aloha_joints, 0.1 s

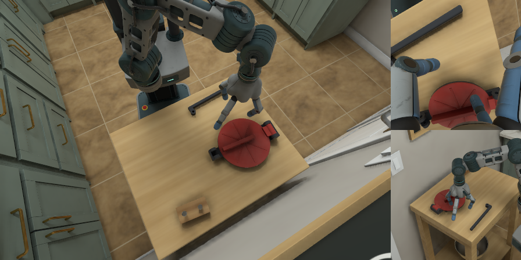R joints -2 -54 12 99 1 68 19, 436 316 79, 1 0 -100, 80 60 1, 88, tips 0 -52 158, 124 0 138, 0 55 158, -124 0 138. Torso joints 543. Camera 733 103 662, -37 6 -93, 22 98 -2
[-0.043, -0.939, 0.215, 1.734, 0.017, 1.182, 0.327, 0.55, 0.000, -0.052, 0.158, 0.124, 0.000, 0.138, 0.000, 0.055, 0.158, -0.124, 0.000, 0.138, 0.543]

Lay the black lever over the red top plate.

[-0.071, -1.017, 0.119, 1.884, 0.002, 1.135, 0.572, 0.42, 0.000, -0.040, 0.158, 0.124, 0.000, 0.138, 0.000, 0.043, 0.158, -0.124, 0.000, 0.138, 0.543]
